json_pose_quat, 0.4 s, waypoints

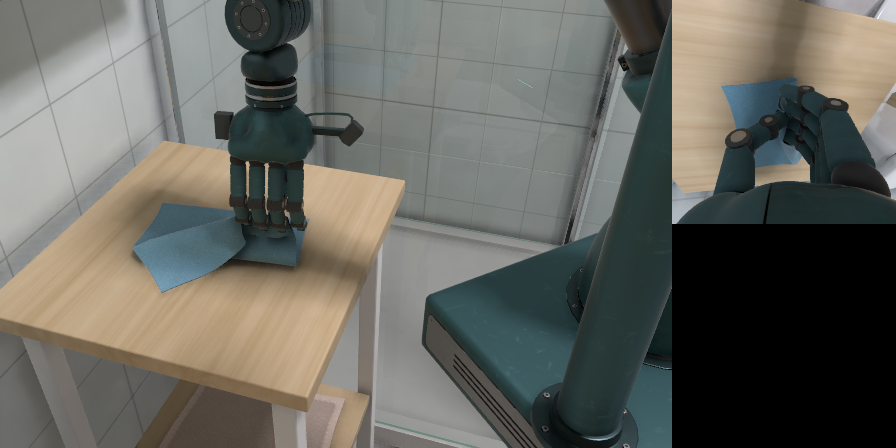R 354 295 61, -12 8 -99, -80 58 15, 0, tips 0 -4 141, 35 4 144, 12 9 146, -12 9 146, -35 4 144. Camera -292 533 543, 72 -36 -59, -45 -89 -1
{"arm": {"position": [0.354, 0.295, 0.061], "rotation": [0.035, 0.451, -0.889, -0.065], "gripper": 0.000, "thumb": [0.000, -0.004, 0.141], "index": [0.035, 0.004, 0.144], "middle": [0.012, 0.009, 0.146], "ring": [-0.012, 0.009, 0.146], "little": [-0.035, 0.004, 0.144]}}

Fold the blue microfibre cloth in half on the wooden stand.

{"arm": {"position": [0.364, 0.287, 0.052], "rotation": [0.038, 0.451, -0.889, -0.069], "thumb": [0.000, 0.002, 0.138], "middle": [0.012, 0.002, 0.144], "ring": [-0.012, 0.003, 0.144]}}
